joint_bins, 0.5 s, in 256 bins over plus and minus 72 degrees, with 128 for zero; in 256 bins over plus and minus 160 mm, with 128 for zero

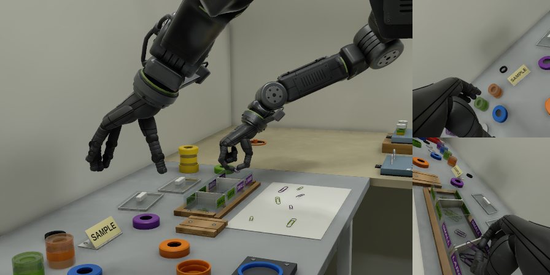R joints 23 51 -55 92 66 -31 -6, 460 -199 42, -7 18 -98, 82 57 4, 0, tips 15 30 90, 16 47 92, 6 37 56, -9 35 50, -18 35 45. L joints 60 78 -90 125 30 -51 70, 440 300 182, 0 0 -100, -100 0 0, 81, tips 13 10 103, 18 -89 104, 3 -90 105, -11 -90 102, -24 -88 86. Torso joints 857. Camera 16 1004 385, 39 -90 -20, -92 -39 -3

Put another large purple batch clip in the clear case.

128 125 127 123 131 130 123 0 128 126 129 127 129 128 128 128 128 129 128 128 128 127 128 128 128 128 128 128 128 128 255 128 128 128 128 128 128 128 128 128 128 128 128 128 128 128 128
